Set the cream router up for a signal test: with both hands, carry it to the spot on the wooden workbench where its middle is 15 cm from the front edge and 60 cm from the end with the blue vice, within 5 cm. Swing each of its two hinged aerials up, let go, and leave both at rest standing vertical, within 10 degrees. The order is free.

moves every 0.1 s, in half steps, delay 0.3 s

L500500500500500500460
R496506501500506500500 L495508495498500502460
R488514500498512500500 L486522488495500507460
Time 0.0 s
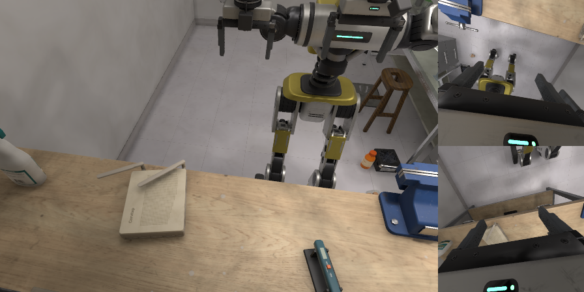C548 R510592415500600500599500484110e475554476 L568580390500600500401500516110e639539399

R476530500496524499500 L477538482492500512460
R462546503496540499500 L470546477489502516460
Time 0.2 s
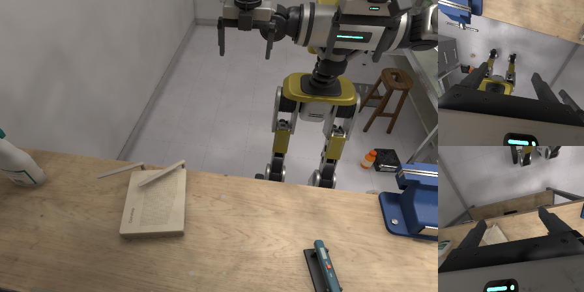C548 R510592415500600500599500483110e475554476 L568580389500600500401500516077e639539399

R452558504496550499500 L465554474485502521463
R446566505493556497500e469592518 L462560470484502523500
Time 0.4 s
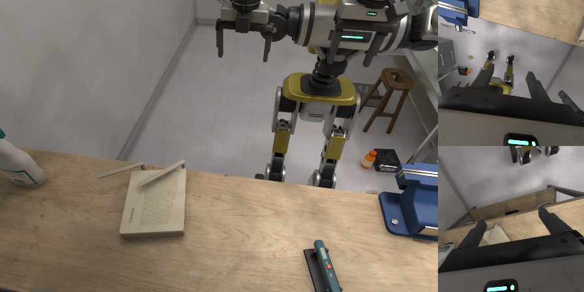C548 R508595415500600499597500477110e474555476 L566584388496600497401497516052e639540399

R452560504493552497500e474592517 L465552474487502520500
R468542502496536499500e483574505 L474536480490500514500
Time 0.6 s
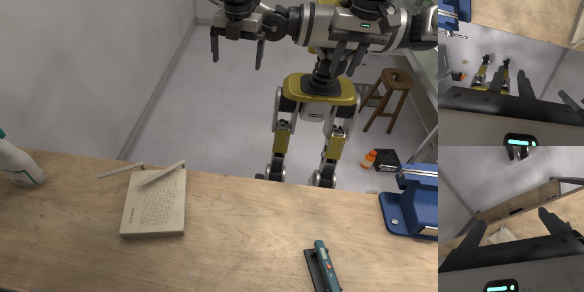C548 R504600415500600497592499460110e471561478 L563589385490599493402491517013e640542397

R478528502498526500500e491548506 L483524485492500512500
R480524501498522500500e501512520 L488522488493500509500
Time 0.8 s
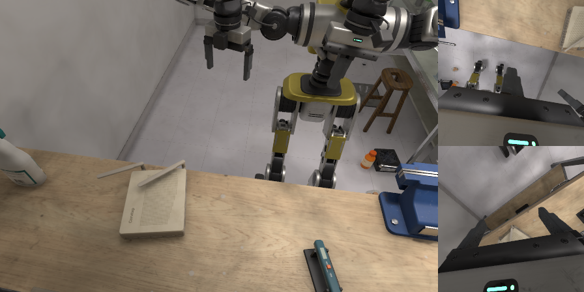C548 R498608416501600494581496442110e467572480 L559596382481597487403484519000e641544395

R480524501498520498500 L488522488493500509500
R478526502498522498500 L484522489493500509500
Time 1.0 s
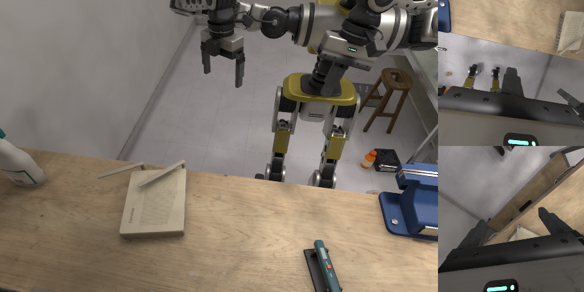C548 R495612416501600493574494433110e465580481 L556599380477596484404480519000e641545393

R469536497497534496500 L477534482490500514500e499506496
R456550489495552495500 L465554472483502521500e495510493
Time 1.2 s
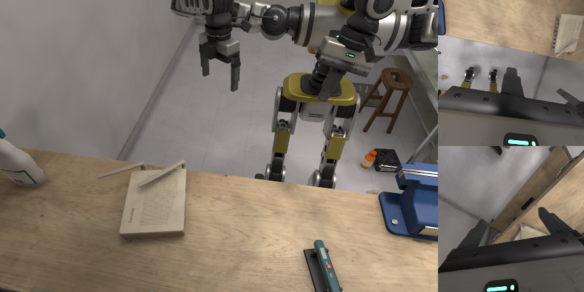C548 R493614416501600492568494427110e465582483 L555602379474595481405477520000e641546393

R449550472493562493500 L458562467480502526500e492514489
R451538454492562491500 L458564467480502528500e484516489
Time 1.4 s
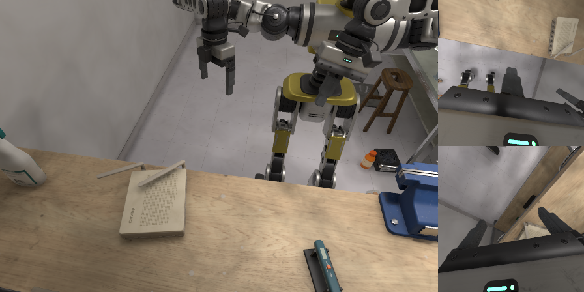C548 R490618416501600491560492420110e467579487 L553604377470593479406474521000e641547392

R456526433492562491500 L458564467482500527500
R457516418492564491500 L460566466482500527500
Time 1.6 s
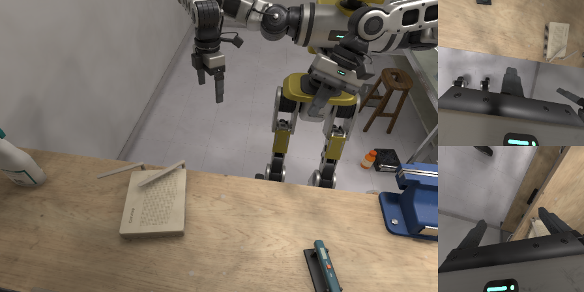C548 R485623414501599489541489409110e468576490 L548611374462588473408467523000e641548391

R459514414492564489500 L465568472482502525500
R460512412492562489500e487620405 L470570477483502521500
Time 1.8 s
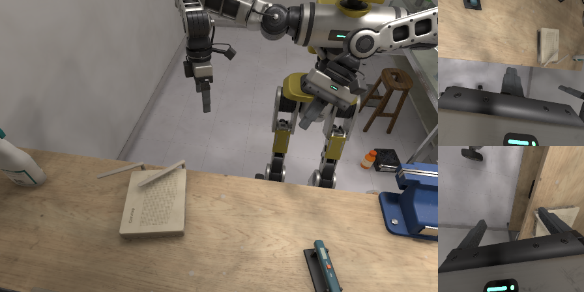C548 R479627409502599486518486403110e468577489 L544618370453582467412460526000e639550390

R462510411494562489500e501604402 L475566482485500519500
R462510409494562487500e512574405 L479560483487500519500
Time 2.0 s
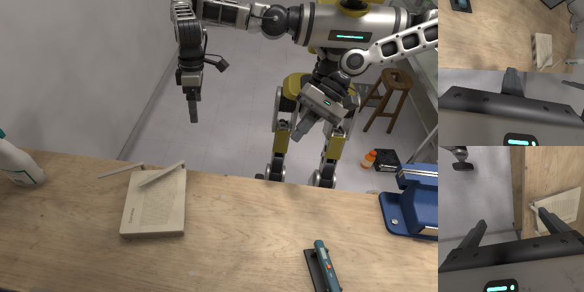C548 R475629399502598483493483402110e464584481 L540626366445574462417453529000e636552389

R462510411494562487500 L485548486490500514500
R462508411491562485500 L490538490492500510500
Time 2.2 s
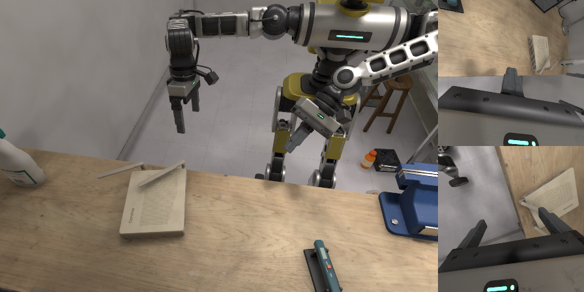C548 R470630390502598480469481407110e463598471 L536633364439568458421449533000e633558386

R460508412491562485500 L493526495
R460512412493562485500 L498510498498500502500
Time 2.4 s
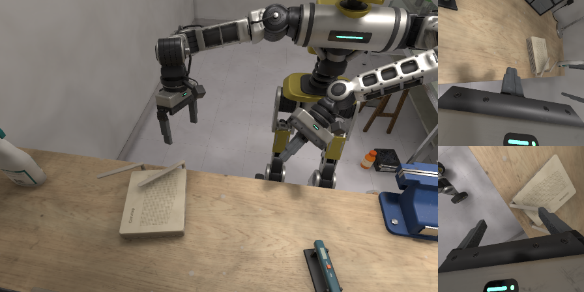C548 R466632380502597477447482417110e464606461 L534640363435562456424445535000e632568381

R463522413493560483500
R463534417493558483500
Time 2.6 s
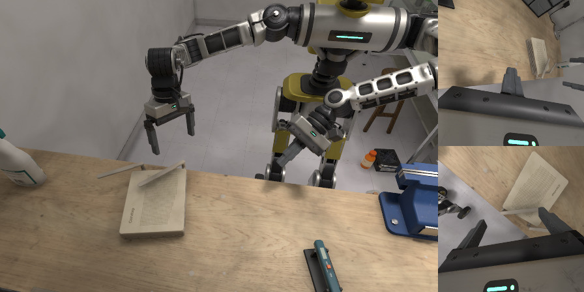C548 R462633370503597474428484433110e466610451 L533644362433559454426444537000e632575379

R467548427493552485500
R471556436494546487500
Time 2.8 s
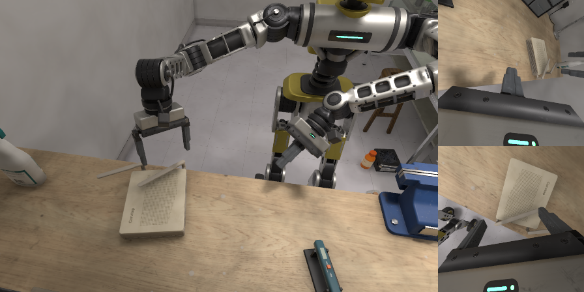C548 R457635361503596472413488452110e469611442 L533644362433558454426444537000e632577379

R477550451494534491500
R486536468495520495500
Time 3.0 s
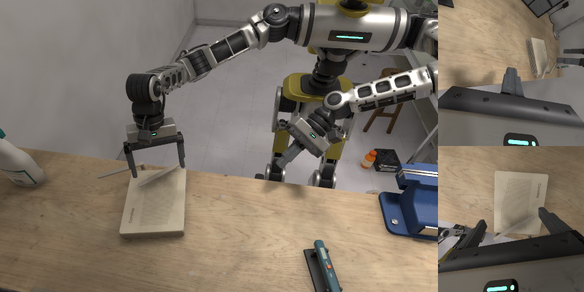C548 R453639352503595470404494472110e473612434 L533644362433558454426444537000e632577379

R493518483498510498500
R497506492498504500500
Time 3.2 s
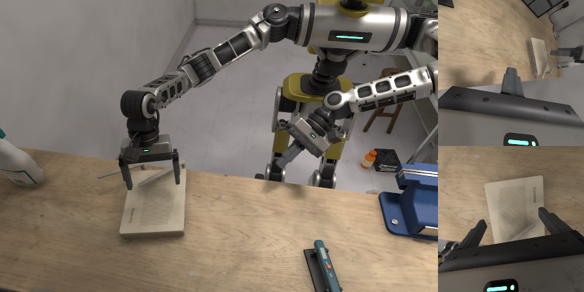C548 R450646346503595468401499488110e477612428 L533644362433558454426444537000e632577379

R500500498
hold
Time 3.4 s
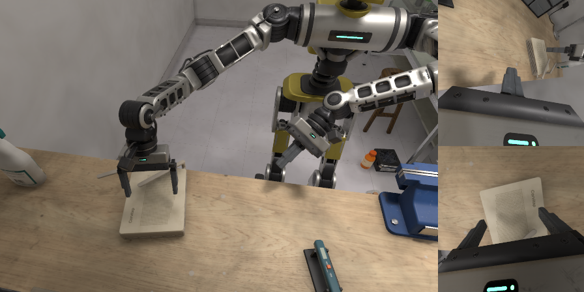C548 R449649343502594466400500494110e479612425 L533644362433558454426444537000e632577379

L500502500
R500518500 L493504495
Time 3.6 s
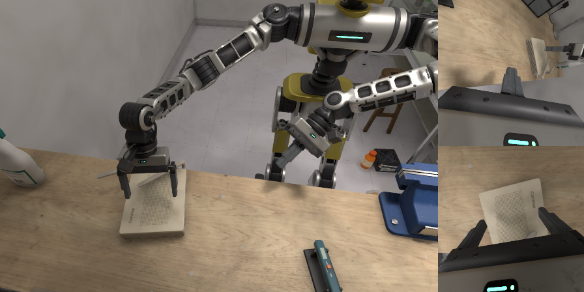C548 R449650342502594466400500495110e479612424 L533644362433558454426444537000e632577379

R498544498 L481508487
R498558498 L468514481
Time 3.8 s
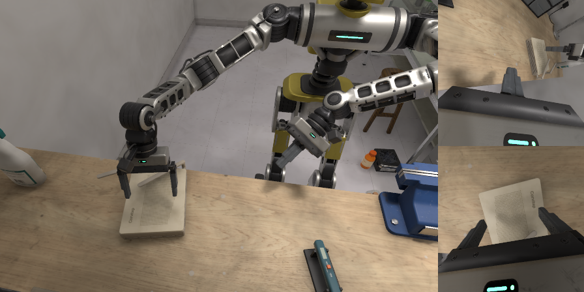C548 R449649342502594466400500495110e479612425 L533644362433558454426444537000e632577379

R498556500 L462518478
R516542499 L455518473
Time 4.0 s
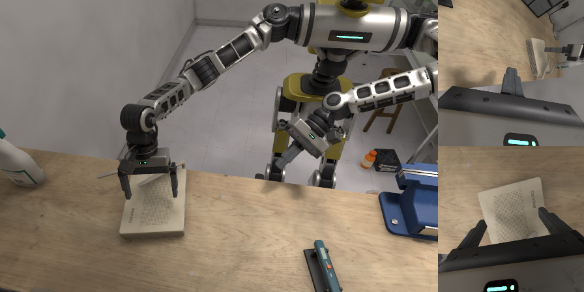C548 R449652343501594466400500495110e479613425 L532645361433558454426444537000e632577379

R541526501 L448522468
R565520501e500538524 L450532470
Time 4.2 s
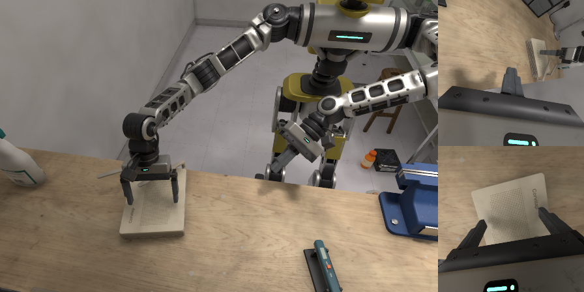C548 R449659342502594466400500495110e480615425 L528646359433558454426444537000e629579379

R582520502e504542524 L459544473e467556506
R594520502 L468546479e478566504
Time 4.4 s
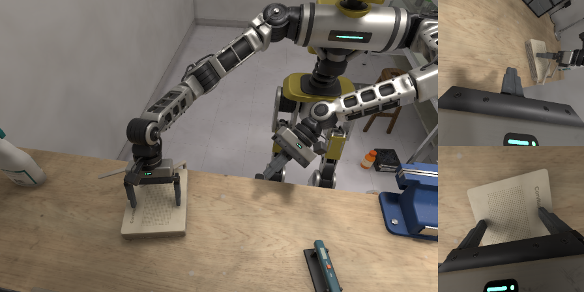C548 R451661342502594465400500495110e480617426 L523648356433558454426444537000e624581380

R596520504 L477544484e483562505
R586520503 L484538489e487546506
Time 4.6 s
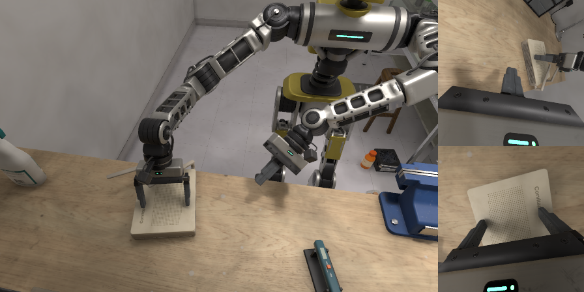C548 R458661342502593464400500495109e480620429 L518652353433558454426444537000e618584381

R572520504 L488534492
R547520502 L495522493
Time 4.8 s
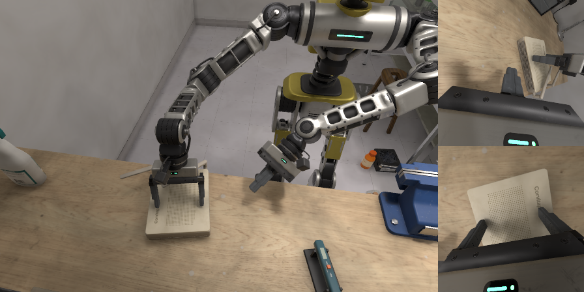C548 R468661342502593464400500495109e480624431 L514657350433558454426444537000e616592382

R523520502
L500502500
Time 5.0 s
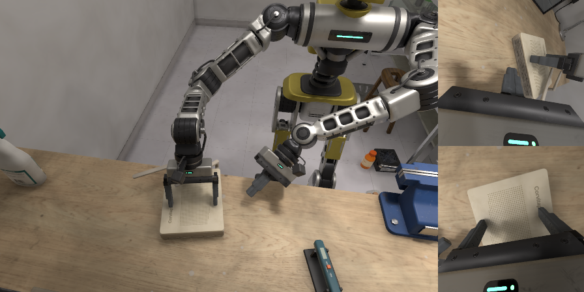C548 R477661343502593464400500495109e481627432 L513661350433558454426444537000e614597383

hold
hold
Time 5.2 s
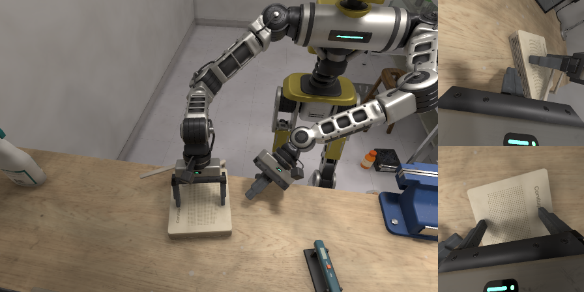C548 R480661343502593464400500495109e481628432 L513663349433558454426444537000e613599383

hold
L498502498
L497502496
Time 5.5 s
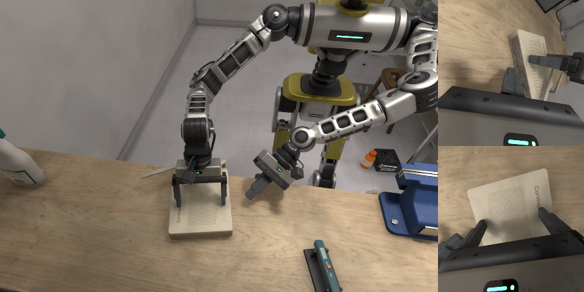C548 R480661343502593464400500495109e481628432 L513663349433558454426444537000e613599383

hold
L500502498
hold
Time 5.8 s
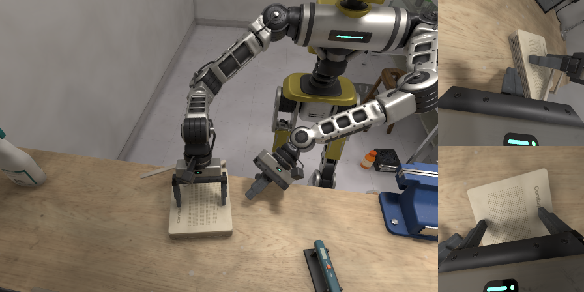C548 R480661343502593464400500495109e481628432 L512663349433558454426444537000e613599383

hold
R502500502504498499460 L493504497
R496482503504498499460 L485508496e491516508
R470472503503498495460 L484508499e489522508
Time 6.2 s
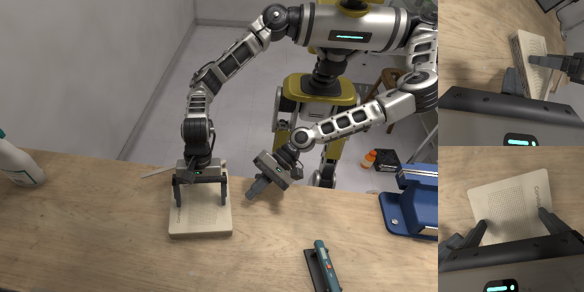C548 R480661343502593464400500495109e481628432 L512663349433558454426444537000e613600383

R440474506504496489460 L486508500e485520509
R418486508507494484460 L484508501500498500500
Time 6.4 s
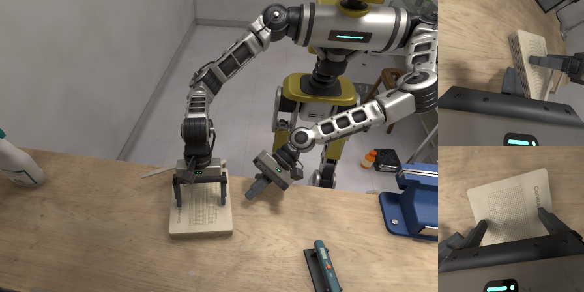C548 R481661343502594465400500495092e481628432 L512664349433558454426444537000e613600384

R412494507507494484463 L484508499
R426500509506494487500 L489506498
